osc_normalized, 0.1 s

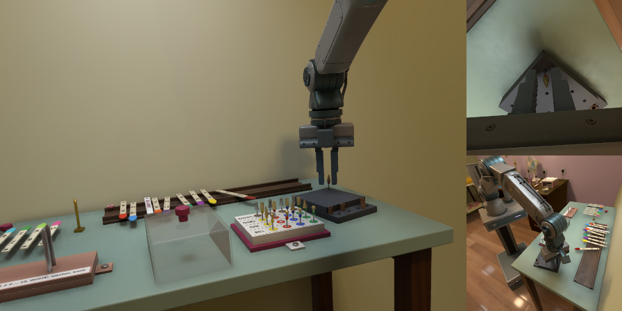R 719 93 49, 0 0 -100, -15 -99 0, 16. Camera -25 176 232, 97 16 -16, 15 -99 -8

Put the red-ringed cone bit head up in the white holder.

[-0.003, -0.002, 0.001, 0.000, 0.000, 0.000, 0.71]
